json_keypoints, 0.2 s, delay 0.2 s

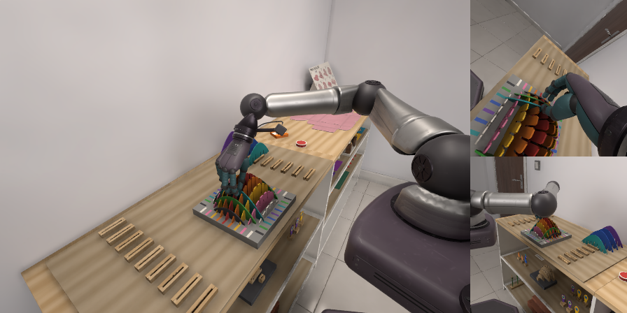R 452 181 126, 0 0 -100, -27 96 0, 12, tips 15 34 124, 24 61 125, 6 61 125, -10 40 66, -21 39 59. Base. Camera 14 503 524, 71 -52 -48, -61 -79 -5
{"arm": {"points": [451.2, 181.8, 246.2, 455.9, 165.7, 126.3, 447.3, 196.9, 126.1], "thumb": [14.9, 33.8, 124.2], "index": [23.5, 61.4, 125.5], "middle": [5.9, 61.1, 124.9], "ring": [-9.7, 40.3, 66.0], "little": [-20.9, 39.3, 59.4]}, "base": [0.0, 0.0, 0.000]}

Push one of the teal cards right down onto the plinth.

{"arm": {"points": [452.2, 181.1, 253.5, 456.3, 164.2, 133.4, 447.5, 198.4, 133.5], "thumb": [14.4, 31.3, 125.2], "index": [23.6, 61.7, 125.6], "middle": [5.9, 61.0, 124.8], "ring": [-9.7, 40.4, 66.2], "little": [-20.6, 39.3, 59.4]}}
